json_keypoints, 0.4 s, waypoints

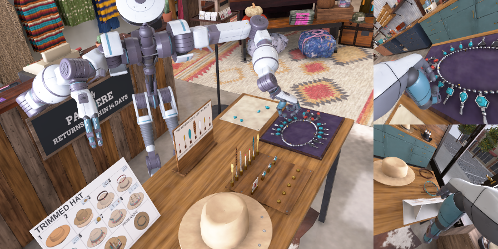R 721 -325 388, 0 0 -100, 100 0 0, 119, tips 21 -14 152, 30 130 154, 6 130 155. L 468 675 37, 4 3 -100, -20 -98 -4, 6, tips 24 -39 134, 26 -77 135, 8 -54 92. Base. Camera 1797 -195 1067, -81 17 -56, 27 96 -10
{"right": {"points": [721.1, -324.5, 507.6, 651.3, -324.7, 387.7, 790.3, -324.6, 387.4], "thumb": [21.3, -13.6, 151.9], "index": [29.9, 129.6, 153.6], "middle": [5.7, 130.3, 154.5]}, "left": {"points": [463.9, 671.8, 156.5, 465.5, 662.7, 36.2, 470.8, 688.1, 37.1], "thumb": [23.9, -39.3, 133.7], "index": [26.3, -77.1, 135.3], "middle": [8.5, -54.3, 91.5]}, "base": [0.0, 0.0, 0.000]}

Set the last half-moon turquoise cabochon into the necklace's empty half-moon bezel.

{"right": {"points": [719.7, -324.6, 508.5, 650.1, -324.9, 388.5, 789.1, -324.8, 388.4], "thumb": [21.2, -13.5, 151.9]}, "left": {"points": [333.0, 605.5, 155.9, 325.8, 596.7, 35.8, 342.2, 616.6, 36.1], "thumb": [23.8, -39.5, 133.7], "index": [25.9, -77.0, 135.2], "middle": [8.8, -54.4, 93.2]}, "base": [0.0, -0.1, 0.000]}
